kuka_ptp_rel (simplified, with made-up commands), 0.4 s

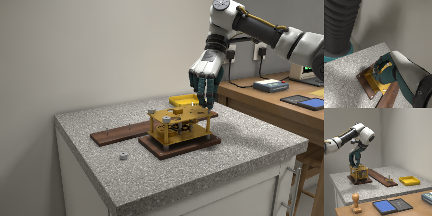R joints 29 43 81 80 -109 -79, 439 -406 990, 0 1 -100, 5 100 1, 12, tips 15 34 124, 24 62 125, 6 60 125, -10 43 56, -22 42 51. Torso joints 440. Base. Camera 198 306 1227, 45 -83 -32, -88 -48 0

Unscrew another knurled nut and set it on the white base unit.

PTP_REL {A1 -4.13, A2 -1.10, A3 9.83, A4 -2.06, A5 8.55, A6 16.82}
GRIP(0.0)
SET_index({index_x -0.9, index_y -1.3, index_z -1.0})
SET_middle({middle_x 0.0, middle_y -1.2, middle_z 0.1})
